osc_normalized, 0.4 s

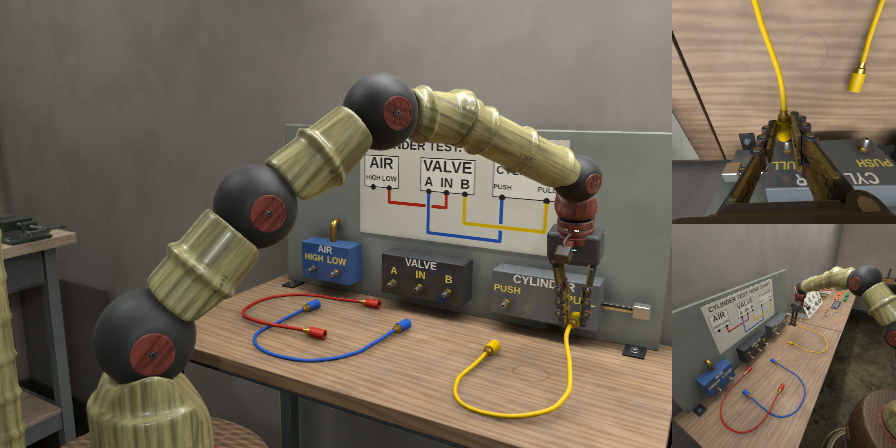R 587 -574 97, 20 -7 -98, 27 96 -1, 22. Base. Camera -592 -462 513, 93 29 -21, 30 -96 -1

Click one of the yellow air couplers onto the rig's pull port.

[0.011, 0.007, -0.039, 0.000, 0.000, 0.000, 0.81, 0.000, 0.000, 0.000]
